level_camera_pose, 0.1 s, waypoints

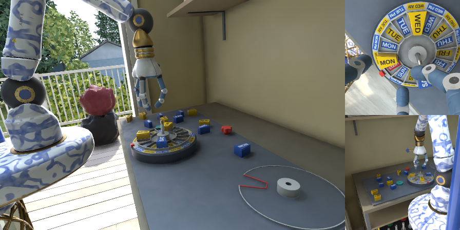R -88 153 648, -1 100 -2, 69 0 -72, 47, tips 0 -52 147, 18 11 146, -18 11 147. Base. Camera 318, -3 29 96, 100 10 0
R478538412499600498569500428047t500500500i500500500m500500500 B500500500

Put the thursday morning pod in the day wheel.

R476538418498600498583501444047i500501500m500501500
